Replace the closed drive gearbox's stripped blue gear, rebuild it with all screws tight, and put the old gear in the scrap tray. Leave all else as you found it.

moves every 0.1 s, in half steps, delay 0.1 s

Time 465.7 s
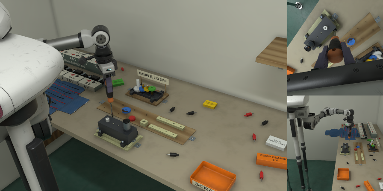C533 R454680530500600500474500597031e366633509

R499506498502626499500
R500506500502626499500e498508501
R498506501499624498500e496492497
R498506501501624497500
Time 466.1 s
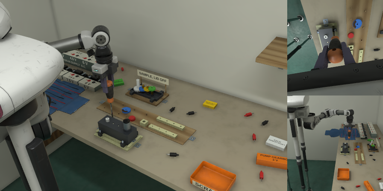C533 R454680529500600500559500580031e367636510

R497506499502624499500
R500506500502626499500e499494498
R498506501500626500500e496490497
R498506501501624497500
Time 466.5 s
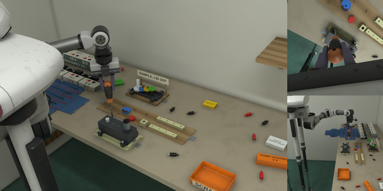C533 R454680529500600500600500493031e366635509

R498506501501624497500
R499502503500608500500
R501492502500526500500
R502482499500436500500
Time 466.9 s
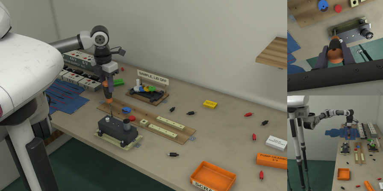C533 R454680529500600500569500427031e366638510

R502484499500388500500
R502496499498378501500
R502504499498376501500
R502504499498376501500
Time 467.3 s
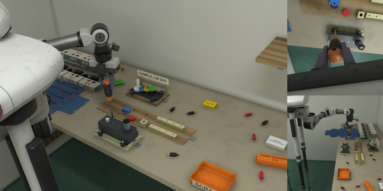C533 R454678529500600500598500483031e366633509

R502502499501378502500
R501504502501388502500
R501508502500436500500
R500510500499494498500
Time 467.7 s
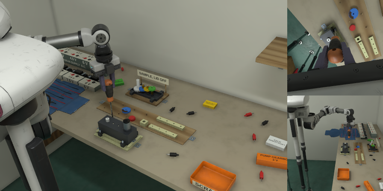C533 R454679529500600500573500569031e366627508

R499510498499548498500
R500510500502584499500
R500508500502606499500
R498508501501618497500
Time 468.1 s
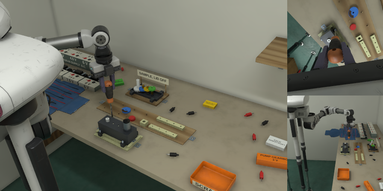C533 R454680529500600500593500536031e366631509

R498508501499624498500
R498508501501626497500
R499506503501626497500
R499504503502616499500
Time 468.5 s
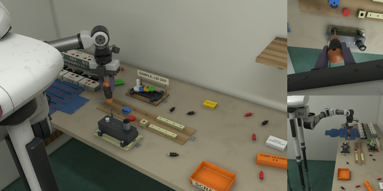C533 R454680529500600500592500460031e366635509

R501504502500574500500
R500504500500530500500
hold
hold
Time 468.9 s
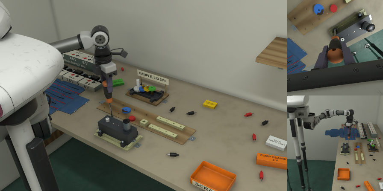C533 R454680529500600500557500418031e366638510

R502492499500450500500
R502482499500400500500
R502484499498380501500
R502496499498378501500
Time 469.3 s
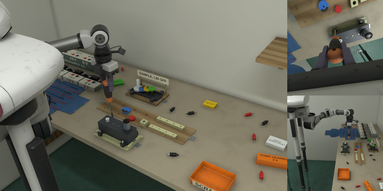C533 R454679529500600500582500442031e366635509

R502502499498376501500
R502502499498376501500
R503498501498378501500
R501498502501378502500
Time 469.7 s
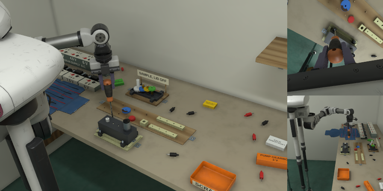C533 R454678529500600500596500527031e366629508

R501500502501376502500
R501500502500376500500
R501500502498376501500
R501500502498376501500
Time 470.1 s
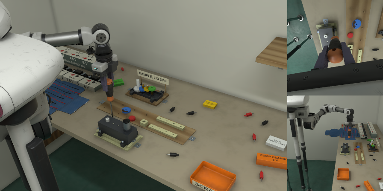C533 R454678529500600500528500596031e366620506

R501500502498378501500e503488496
R498498501500378500500e501494497
R498500501501376502500e498506501
R498498501499376503500e500500500
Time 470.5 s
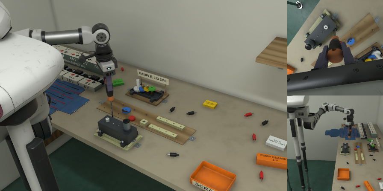C533 R454678530500600500453500588031e366618505

R498500501498378501500e503490496
R498500501500376500500e499498498
R498500501501376502500
R498502501499376503500e499506503
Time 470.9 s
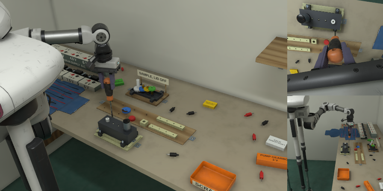C533 R454678530500600500402500518031e366617505

R497504499499378503500e499506503
R499506498498386501500e496508502
R499506498500436500500e498520505
R500510500500496500500
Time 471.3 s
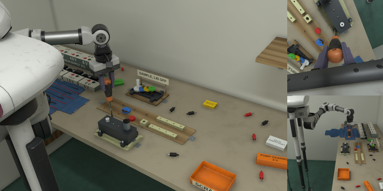C533 R454679530500600500423500436031e366618505

R501510502500548500500
R500508500500582500500
R502506499500606500500
R503506501500620500500e499522507
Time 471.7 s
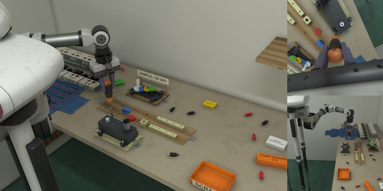C533 R454680530500600500411500455031e366623506

R501506502499624498500
R500506500499624498500
R502506499501626497500
R502506499502626499500
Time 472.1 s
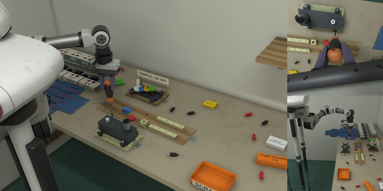C533 R454680530500600500413500550031e366630508

R502506499500624500500
R500506500500624500500
R499506498499626498500
R499506498501626497500
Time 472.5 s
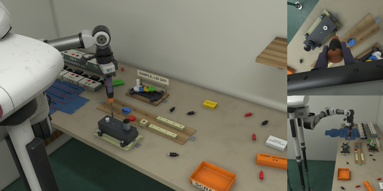C533 R454680530500600500474500596031e367633509

R499506498502626499500e498512501
R500506500502624499500e499494498
R500506500500624500500
R498506501500624500500
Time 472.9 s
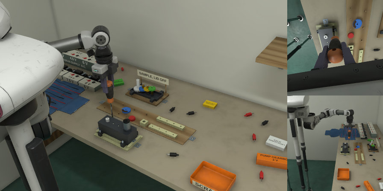C533 R454680529500600500568500574031e366636510

R497506499501626497500e497508499
R497506499501626497500e493490495
R497506499502626499500
R498506501500624500500
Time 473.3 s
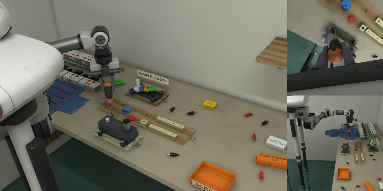C533 R454680529500600500600500504031e366636509

R499506503500624500500
R499504503500616500500
R498504501500576500500
R500504500500530500500
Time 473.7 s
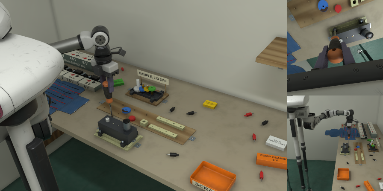C533 R454680529500600500567500426031e366639510

hold
R500504500500502500500
hold
hold
R500492500500450500500e493450490
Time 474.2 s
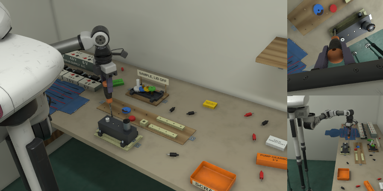C533 R454680529500600500557500418031e366640510

R502482499500400500500e493428486
R502484499500378500500e496440487
R502496499498378501500
R500502500498378501500
